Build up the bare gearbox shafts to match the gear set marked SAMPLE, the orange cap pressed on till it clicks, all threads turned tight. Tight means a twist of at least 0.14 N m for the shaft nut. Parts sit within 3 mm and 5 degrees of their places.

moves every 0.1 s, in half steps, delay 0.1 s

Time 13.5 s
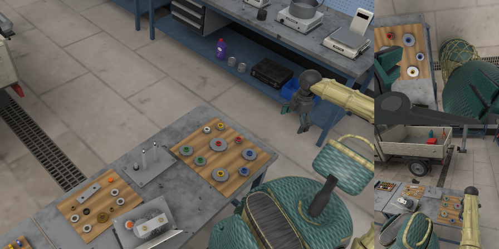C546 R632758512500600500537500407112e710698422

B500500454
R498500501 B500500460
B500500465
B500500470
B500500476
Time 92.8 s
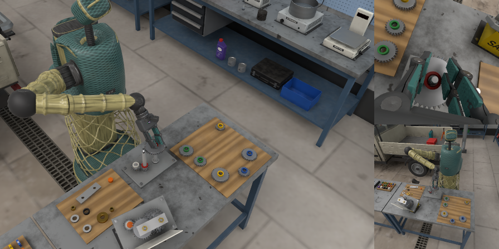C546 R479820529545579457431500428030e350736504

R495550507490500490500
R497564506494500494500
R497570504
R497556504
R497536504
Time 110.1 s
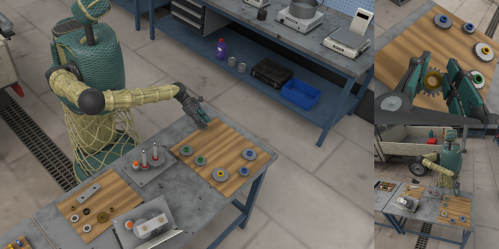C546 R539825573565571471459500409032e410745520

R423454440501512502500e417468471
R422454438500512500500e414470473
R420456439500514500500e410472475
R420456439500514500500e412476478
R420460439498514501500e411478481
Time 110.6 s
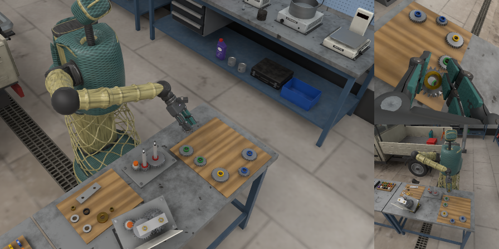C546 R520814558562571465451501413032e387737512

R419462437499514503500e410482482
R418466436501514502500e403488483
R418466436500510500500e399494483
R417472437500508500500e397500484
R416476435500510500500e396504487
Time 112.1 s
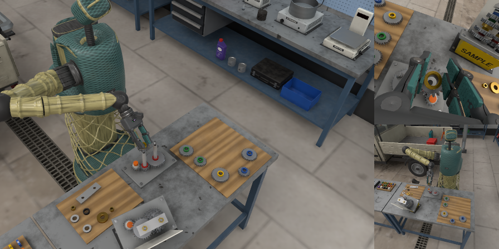C546 R466804517551571451431500428032e325741503

hold
R501512502e506512494
R501526502500502500500
R501536502
R501538502
R500532504
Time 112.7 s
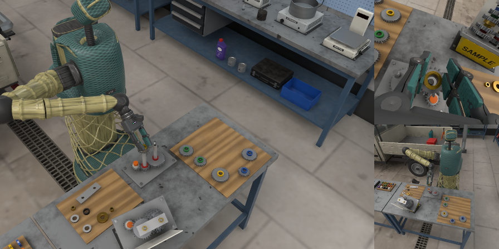C546 R466808517550571451430500429032e327743502

R499526503
R499528503
R499538503
R501560502e515532485
R500574500e518540483
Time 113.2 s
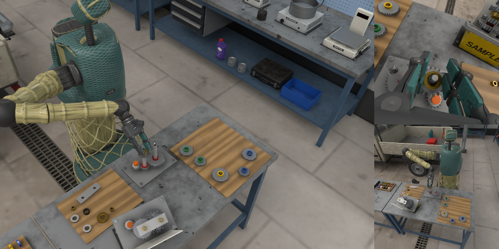C546 R466818517550571451430500429032e329746500

R498576501e519540485
R499566503e518534488
R499546503e513526490
R499530503
hold
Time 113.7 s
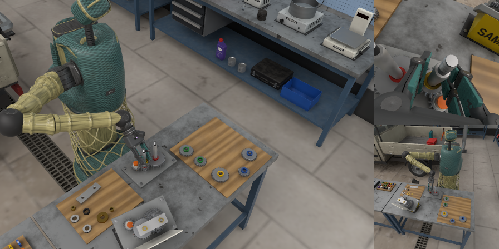C546 R466836517550571451430500429030e334756496

R499502503
hold
hold
R498500501501506502500
R498500501501510502500
R498500501501516502500
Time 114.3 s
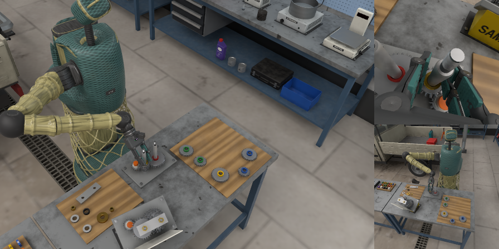C546 R466838517549571450428500430030e335757496

R498500501500520500500
R499500503500520500500
R499500503501514502500
R499500503501508502500
hold
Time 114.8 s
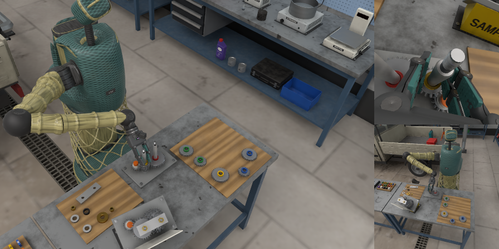C546 R466838517542571443419500441030e342755496

hold
R501498502500500500500
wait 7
R501498502500500500515
R501500502
hold
hold
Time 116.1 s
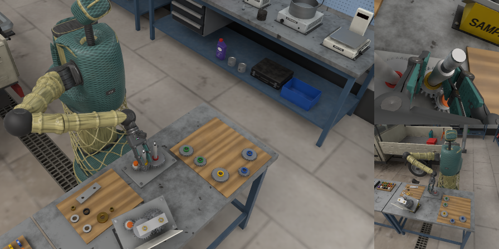C546 R466838517541571443419500442043e343755496

hold
R500488500
R500472500
R499446503
R499422503e476462514
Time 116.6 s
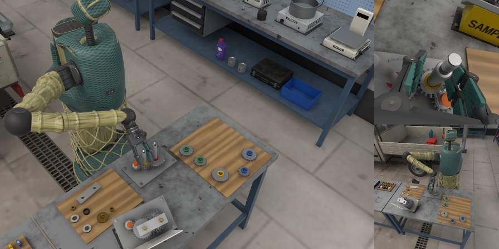C546 R466835517541571443419500442045e342753497

R503400501e470456517
R504392500501500502505e472452520
R525400500500498500500
R554418498500494500500
R582456495500492500500
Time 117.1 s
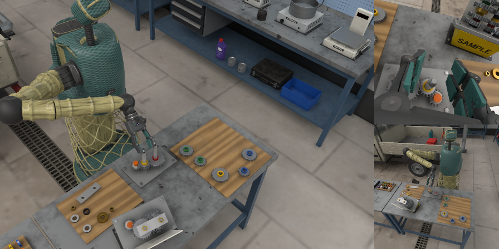C546 R468810517541571443419500441050e337741502

R597500494500488500500e576502501
R604530494500486500500e587520495
R606542493499488498500e591526495
R604544494499488498500e588528497
R605544496499486498500e585530501
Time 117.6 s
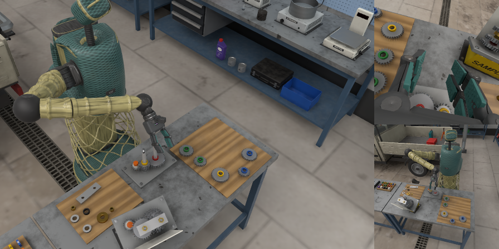C546 R493809515546572448425500434050e357741503

R603546495499488498500e584532503
R602546494499488498500e583536504
R604544494499486498500e582538507
R604544494499486498500e581542510
R603546495499488498500
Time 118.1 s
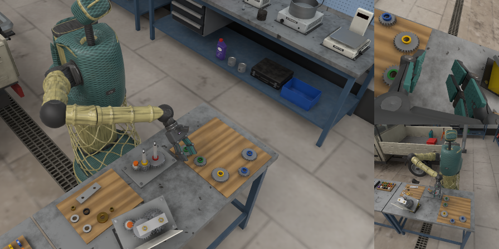C546 R521821513552572453433500426050e380749504

R603546495499488498500
R603546495499488498500
R603546495499486498500e576550522
R596550495499486498500e571558520
R588556494499488498500e567560522
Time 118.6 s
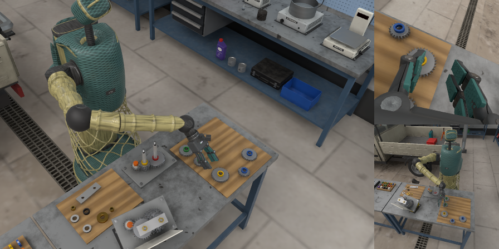C546 R549833512556572459442500419050e402760509

R564554496498492497500
R536546498
R512530500
R502512499
hold
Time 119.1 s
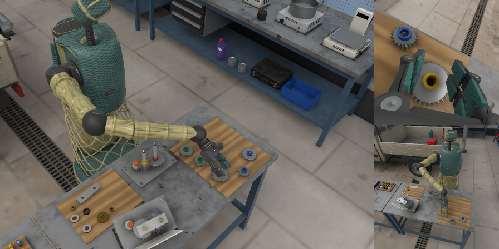C546 R563844511560571462447500415050e414771514

hold
R499504503
R500508500
R501514502
R501518502
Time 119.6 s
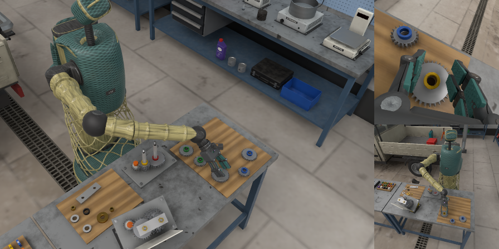C546 R563845511560571462447500415050e415771514

R501518502
R500510500
hold
hold
R498500501500500500470
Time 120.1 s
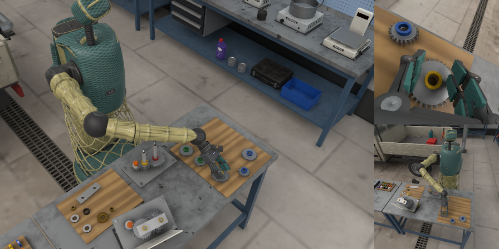C546 R564849511560571462447500415050e415773514

hold
hold
hold
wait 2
R498486501
R490470503e488484495
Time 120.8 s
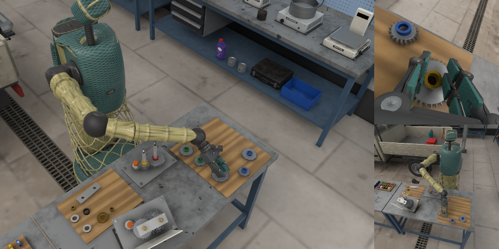C546 R563849511560571462447500415032e415772514

R472446507500502500500e471468489
R450430512500506500500e455452484
R431424516500508500500e444444481
R421428519500508500500e439444481
R417432519500510500500e433444482
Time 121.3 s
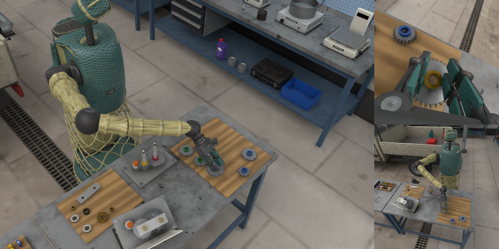C546 R554837513558571460444500417032e406764510

R417434519500510500500e435448486
R415434520500510500500
R415436520500510500500
R414436518500510500500
R414438518501510502500e433458494
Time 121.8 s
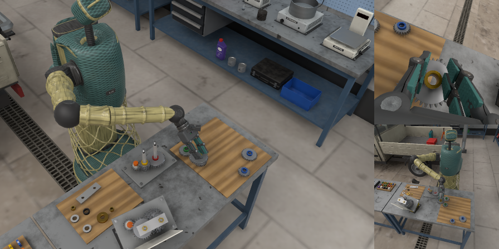C546 R531820518555570455437500422032e389749507

R412440519501510502500e433462494
R410442520500512500500e433460499
R409446521500512500500e431462500
R407452522500510500500
R404462521500508500500
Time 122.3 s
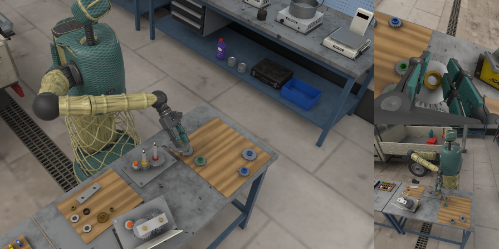C546 R510807523551571451431500428032e370739506

R403474522500508500500e424480499
R407490522500508500500e432492497
R415502520500508500500e441496496
R439512514501506502500
R465516508
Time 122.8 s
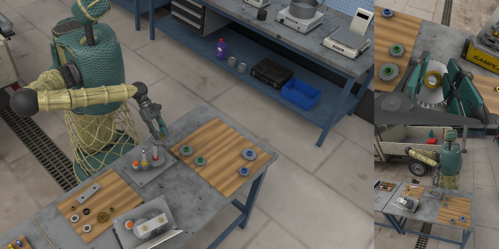C546 R483802529547570447425500434032e351735505

R486510503500502500500
R497502502
hold
hold
hold
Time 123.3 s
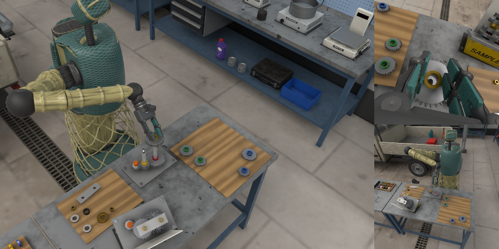C546 R478804530546571446424500435032e348735505

R501512502
R502528503
R502536503
R501536502e511520491
R498530501e509520491
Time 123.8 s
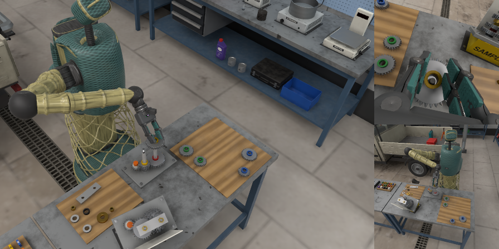C546 R479810530546571446424500435032e350737504

R497526502
R497538504
R499556503
R501572502e522538486
R499574503e523544485
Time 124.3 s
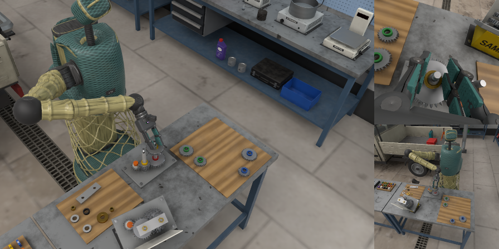C546 R478821530546570446424500435032e354743501

R499560503e521536488
R499540503501500502500
R499528503
R499520503
R499510503
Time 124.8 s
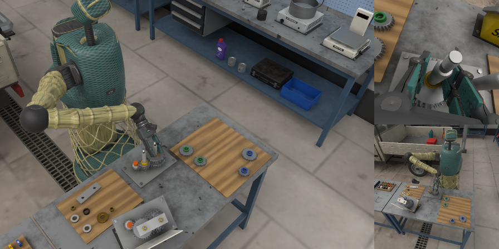C546 R478837530546571446424500435032e359751498

hold
hold
R499496503500500500500
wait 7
R501498502500500500513
hold
hold
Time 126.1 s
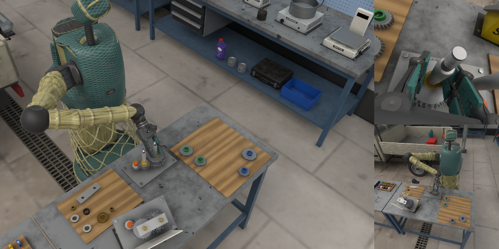C546 R478838530546571446424499435032e359751498

hold
R497500502
R490494510
R479484523
R463466537
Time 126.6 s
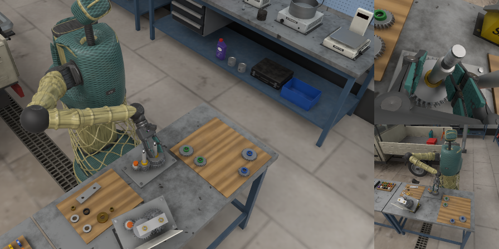C546 R478837531546571446424500435045e359751498

R450450542
R438438528500502500500e443466509
R431432504500506500500e420472508
R433436471501510502500e402480504
R438442446501510502500
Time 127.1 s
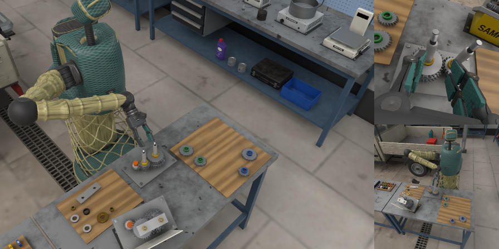C546 R463824537545570445423500436045e346743501

R444450428500512500500
R443460419500512500500
R443474415500510500500e397528505
R442488413500510500500e403538504
R441504414500512500500e413542505
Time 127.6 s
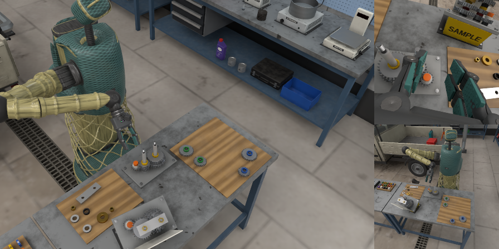C546 R449812521540571442418500443045e318745503

R442514413498512501500e423544506
R443524415498514501500e432546506
R443532418500514500500e438546507
R443538419500512500500e441546510
R446540420498512501500e448544509
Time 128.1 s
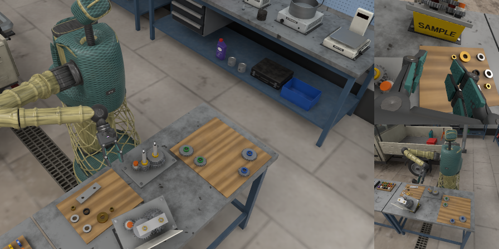C546 R431816495533571438411500454045e296757504

R447544422498512501500e448546509
R448546424500512500500e455546509
R446548425500510500500
R445548423498510501500
R447548426498512501500
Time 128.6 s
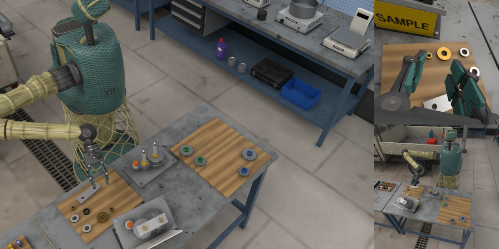C546 R417829474526571435407500463045e283769507

R450550427500512500500
R456554433500510500500
R463554445498508501500
R478546469
R490534487
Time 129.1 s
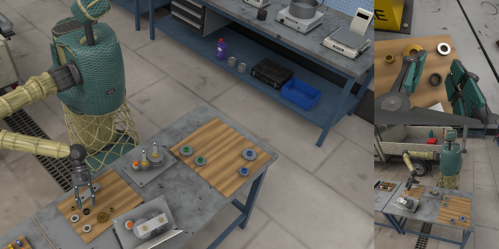C546 R404843455520571433404500471045e276777509

R497516499
hold
hold
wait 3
R503498501
hold
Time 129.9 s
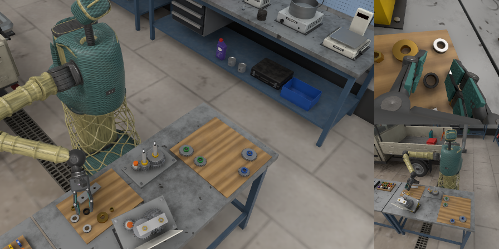C546 R402848453519571432404499472045e275779509

hold
R501500502
R501506502
R501514502
R501518502
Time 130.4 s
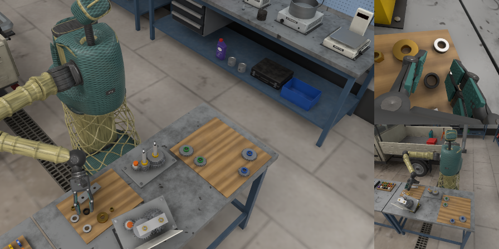C546 R403848453519571432404499472045e276778509

R501518502
R501510502
hold
hold
R501498502500500500473
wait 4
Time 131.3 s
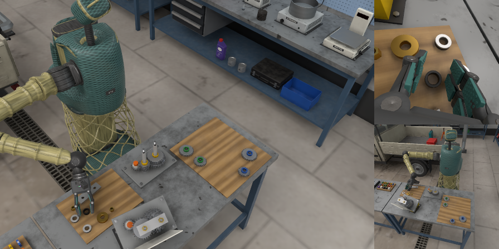C546 R403852453519571432404499472045e276779509

hold
hold
hold
hold
hold
R505484504e500504500
